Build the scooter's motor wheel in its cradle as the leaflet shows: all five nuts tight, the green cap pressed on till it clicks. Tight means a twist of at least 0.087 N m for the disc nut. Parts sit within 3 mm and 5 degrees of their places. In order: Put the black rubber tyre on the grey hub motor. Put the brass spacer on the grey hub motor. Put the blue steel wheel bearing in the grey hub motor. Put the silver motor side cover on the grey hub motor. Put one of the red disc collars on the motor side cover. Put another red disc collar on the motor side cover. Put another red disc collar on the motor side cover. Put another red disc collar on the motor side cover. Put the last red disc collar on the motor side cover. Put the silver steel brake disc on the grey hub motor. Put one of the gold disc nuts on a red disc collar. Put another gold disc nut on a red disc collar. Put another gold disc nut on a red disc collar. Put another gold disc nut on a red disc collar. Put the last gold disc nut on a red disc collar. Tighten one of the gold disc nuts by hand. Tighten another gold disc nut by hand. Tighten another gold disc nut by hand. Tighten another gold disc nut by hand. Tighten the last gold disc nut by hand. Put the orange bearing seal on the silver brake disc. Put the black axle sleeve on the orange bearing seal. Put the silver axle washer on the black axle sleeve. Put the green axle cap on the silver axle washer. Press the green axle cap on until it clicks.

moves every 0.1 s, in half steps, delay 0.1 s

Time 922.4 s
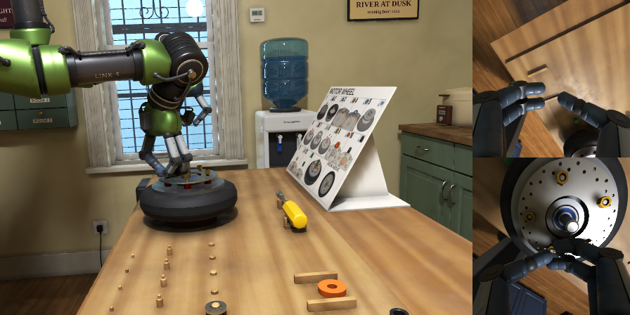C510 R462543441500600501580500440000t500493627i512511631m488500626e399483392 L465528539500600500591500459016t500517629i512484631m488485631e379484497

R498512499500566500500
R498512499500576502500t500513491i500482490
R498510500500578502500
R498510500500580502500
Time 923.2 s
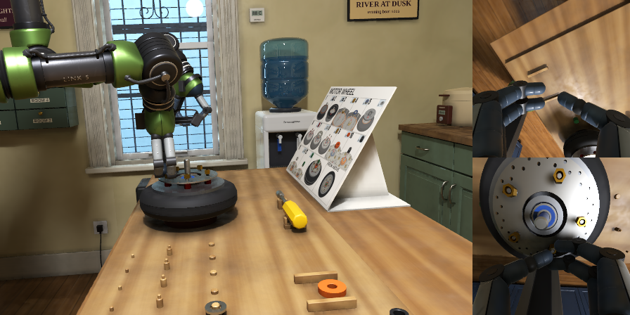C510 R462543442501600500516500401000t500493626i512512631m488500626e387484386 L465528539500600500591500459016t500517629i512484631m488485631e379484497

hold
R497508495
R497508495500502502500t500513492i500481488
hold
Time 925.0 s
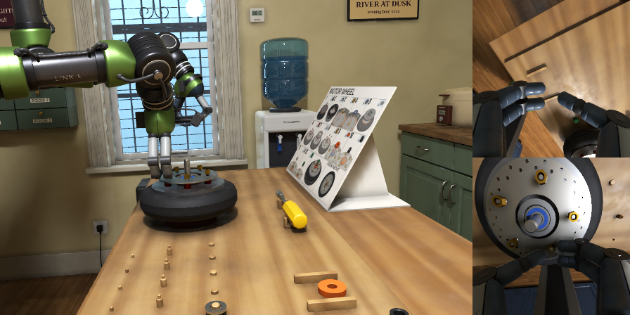C510 R462543442500600500506500400015t500484630i512516631m488515631e386484386 L466528534500600500590500457016t500517629i512484631m488485631e378484496

R497496497t500499500 L521504373500524500500
R499478496 L523504364500526498500
R499458488500504500500i500499500 L525504362500526498500
R508448457500516500500 L523506362500526498500
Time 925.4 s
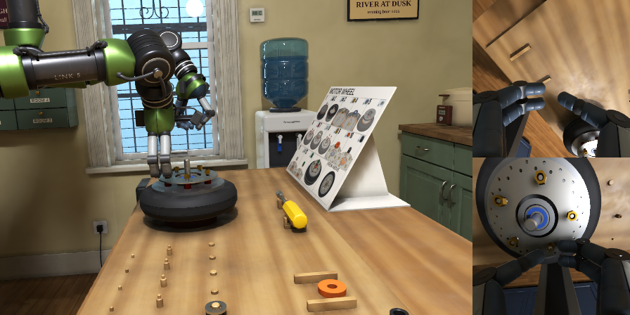C510 R462540441500600500506500400016t500483630i512516631m488516631e386484386 L470529514500600501583501445016t500517629i512484631m488485631e375484495

R515452420500528500500 L525506362500526500500
R523462387500538500500 L525506362498524500500
R525472370500542500500 L527506361498524500500
R527478363500544500500 L525508362498526499500
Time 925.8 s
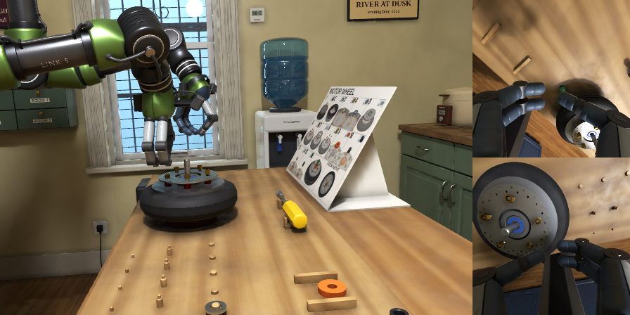C510 R465533426500600501488501401016t500483630i512516631m488516631e381484384 L474530491499600501575501434016t500517629i512484631m488485631e376484496

R527482361498546500500 L525510362498526499500
R529484363498546500500 L525512362498526499500
R527486363498546500500 L525512364498526499500
R527488361498544500500 L525514364498526499500
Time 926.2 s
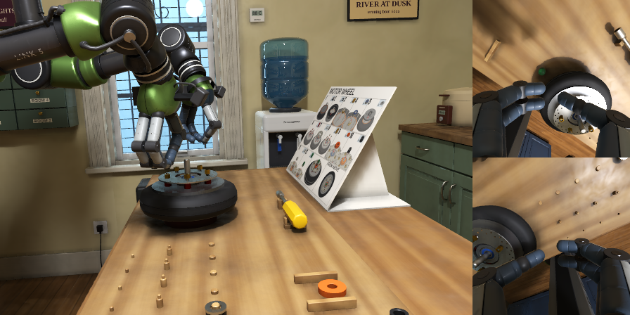C510 R470531404500600501463501407016t500483630i512516631m488516631e378484386 L479532469500600501564501423016t500517629i512484631m488485631e382484495

R527490361498544499500 L524516368498526500500
R529490361498544499500 L521518381498522500500
R529492361498544499500 L518520401498518500500
R529490361498544500500 L511520429498514499500
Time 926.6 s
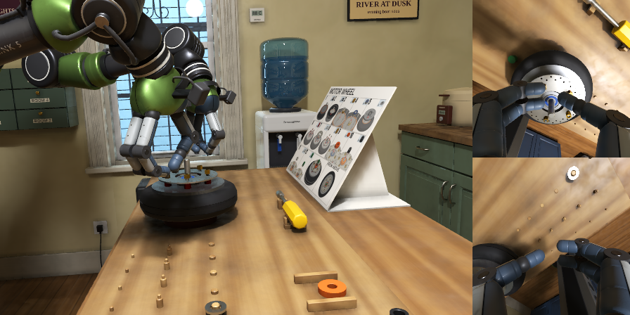C510 R475529382500600501442501419016t500483630i512516631m488516631e381484387 L483535449500600501554501416016t500517629i512484631m488485631e391483491

R529492363498544500500 L507520453498510499500
R528492367498544500500 L502514477
R525494378498540500500
R517494413496528501500
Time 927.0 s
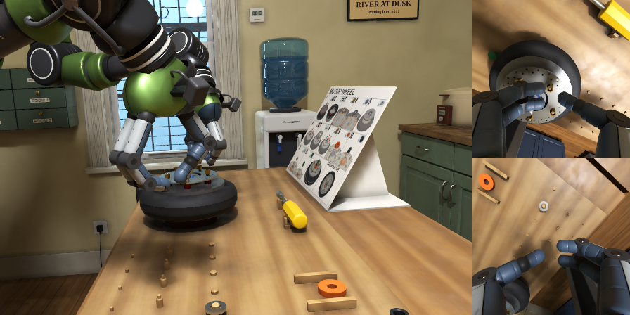C510 R480528360500600501424501435016t500483630i512516631m488516631e389484385 L484538443500600500550500413016t500517629i512484631m488485631e394483489

hold
hold
R498498499498502499500
hold
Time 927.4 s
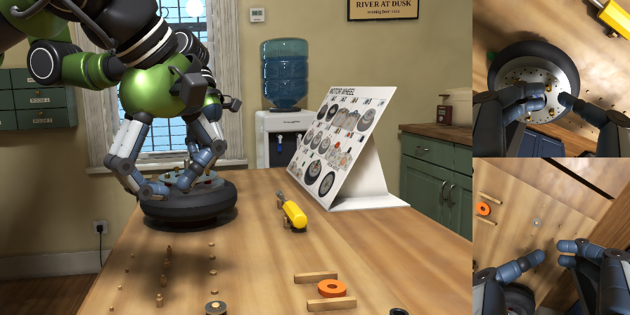C510 R481528354500600500420500441016t500483630i512516631m488516631e391484383 L484538443500600500550500413016t500517629i512484631m488485631e394483489

hold
R498498500500500500500
hold
L498500500
L498508500t500498499i500502499m500502499
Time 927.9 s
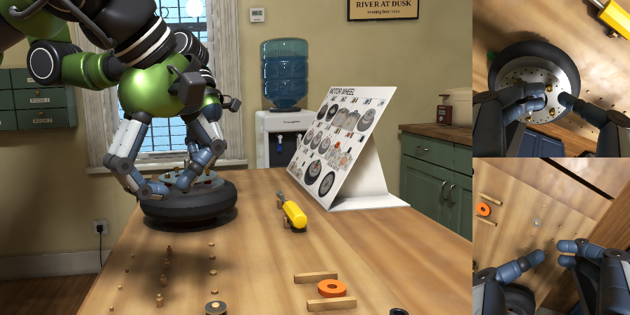C510 R481528354500600500419500441016t500483630i512516631m488516631e391484384 L484538443500600500550500413016t500517629i512484631m488485631e394483489

L496516501500502500500t500498500i500502500m500501500
L496520501t500498499i500502499m500502499
L496520501t500495498i500504499m500503499
L498518500t500500501i500501500m500500501
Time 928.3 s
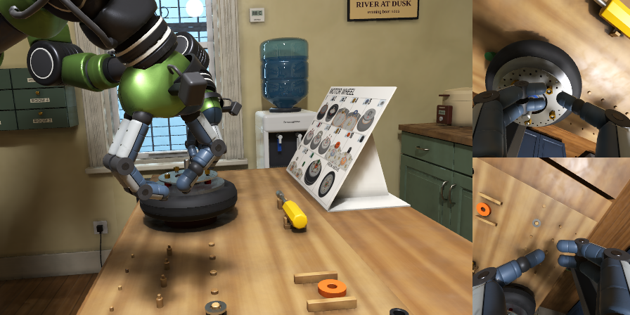C510 R481528354500600500419500441016t500483630i512516631m488516631e391484384 L484540443500600500549500413012t500515629i512486630m488486630e394483489

L498516500t500501501
L498512500i500499501m500499501
hold
Li500499500
